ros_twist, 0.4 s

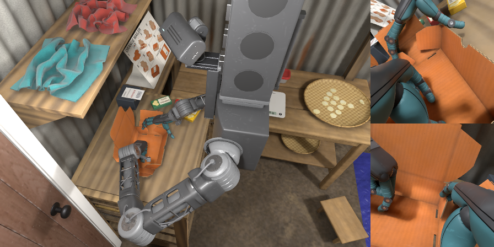R 376 -110 50, 16 32 -93, 99 -11 13, 96, tips 15 -36 107, 21 128 108, 4 131 108, -12 130 105. L 416 16 27, 0 0 -100, -5 100 0, 22, tips 17 -19 124, 16 -69 124, 6 -44 73, -10 -41 65. Base. Camera 65 652 1216, 12 -59 -80, -98 -19 -2

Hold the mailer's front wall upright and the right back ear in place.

right_twist: {linear: {x: 0.006, y: -0.002, z: 0.001}, angular: {x: 0.00, y: 0.00, z: 0.00}}
right_gripper: {position: 0.096}
right_thumb: {thumb_x: 0.000, thumb_y: 0.000, thumb_z: 0.000}
right_index: {index_x: 0.001, index_y: -0.028, index_z: 0.021}
right_middle: {middle_x: -0.001, middle_y: -0.028, middle_z: 0.024}
right_ring: {ring_x: 0.000, ring_y: -0.028, ring_z: 0.025}
left_twist: {linear: {x: 0.000, y: 0.000, z: 0.000}, angular: {x: 0.00, y: 0.00, z: 0.00}}
left_gripper: {position: 0.022}
left_thumb: {thumb_x: 0.000, thumb_y: 0.000, thumb_z: 0.000}
left_index: {index_x: 0.000, index_y: 0.000, index_z: 0.000}
left_middle: {middle_x: 0.000, middle_y: 0.000, middle_z: 0.000}
left_ring: {ring_x: 0.000, ring_y: 0.000, ring_z: 0.000}
cmd_vel: {linear: {x: 0.000, y: 0.000}, angular: {z: 0.000}}
